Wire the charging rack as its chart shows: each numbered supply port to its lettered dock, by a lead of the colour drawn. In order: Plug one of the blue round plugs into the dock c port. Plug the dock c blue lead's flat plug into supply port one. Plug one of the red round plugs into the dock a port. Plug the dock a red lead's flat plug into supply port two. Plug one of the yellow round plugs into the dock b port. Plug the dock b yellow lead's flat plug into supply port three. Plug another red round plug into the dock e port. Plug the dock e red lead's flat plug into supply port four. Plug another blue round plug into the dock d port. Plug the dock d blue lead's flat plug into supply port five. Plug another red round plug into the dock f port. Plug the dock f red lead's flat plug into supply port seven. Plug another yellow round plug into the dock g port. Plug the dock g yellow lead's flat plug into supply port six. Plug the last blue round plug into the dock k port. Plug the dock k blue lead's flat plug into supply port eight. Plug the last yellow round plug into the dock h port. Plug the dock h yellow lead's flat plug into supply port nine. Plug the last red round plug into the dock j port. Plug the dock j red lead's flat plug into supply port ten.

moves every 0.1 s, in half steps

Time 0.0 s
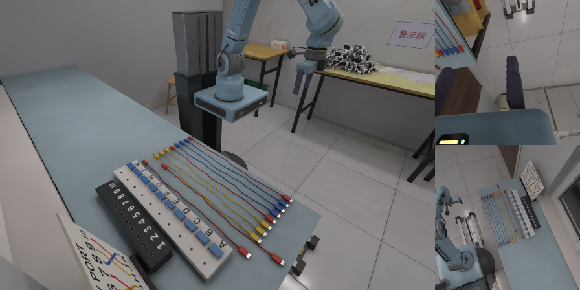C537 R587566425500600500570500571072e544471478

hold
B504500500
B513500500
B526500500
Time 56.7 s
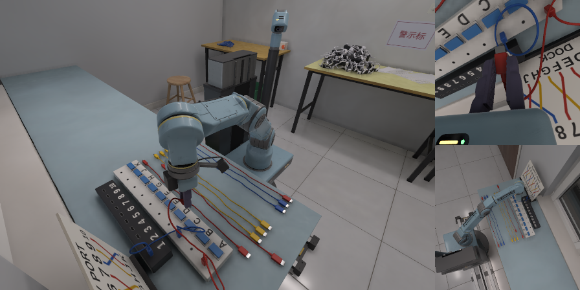C537 R487603325498599483553487416015e533579397

R420502464483488531500
R418500464483488531500
R419500463485488533500
R429506467486488531500
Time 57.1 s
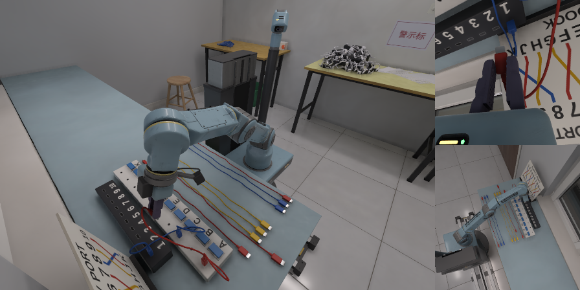C537 R470603318477593471563492423015e525588394

R447514474486488528500
R460524481486490526500
R477534489487492521500
R491544494489492520500
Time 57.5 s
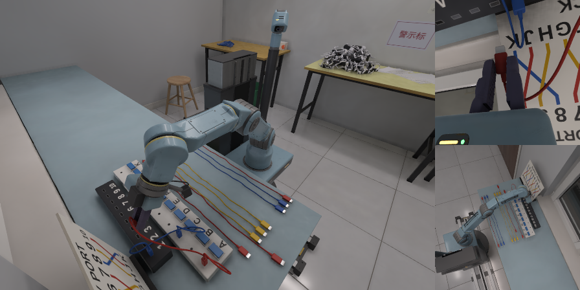C537 R462609314464585461570497429015e529582397

R500550497492494517500
R501552499493498510500
R503546500496498504500
R501532501
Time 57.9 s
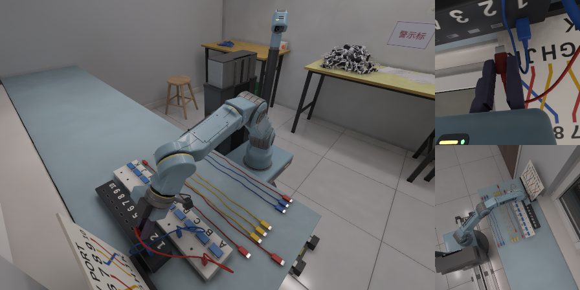C537 R462619314459580457572500431015e534576400

R500520500
hold
hold
hold
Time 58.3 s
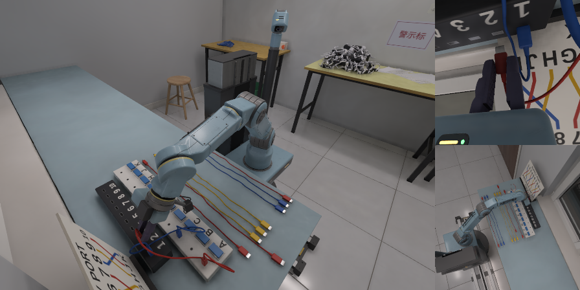C537 R462621314459580457572499431015e534576400

R501508501501500501500
R501516501501502501500
R500520500
R500520500
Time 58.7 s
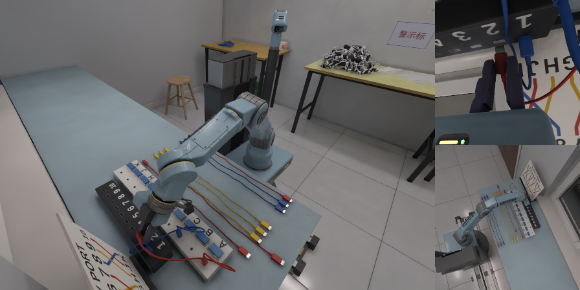C537 R462624314458580457571500430015e534577399

R500518500
R500516500
R501518501
R501524501
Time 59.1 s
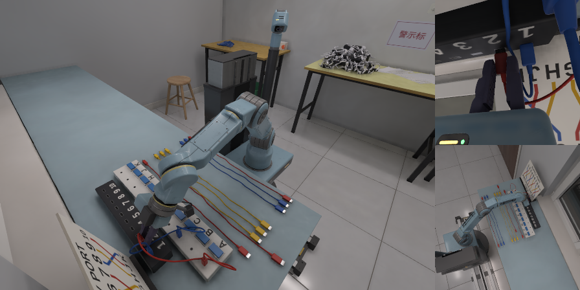C537 R462626314457579457572500430015e534577399

R501528501
R500532500
hold
hold
R501526501
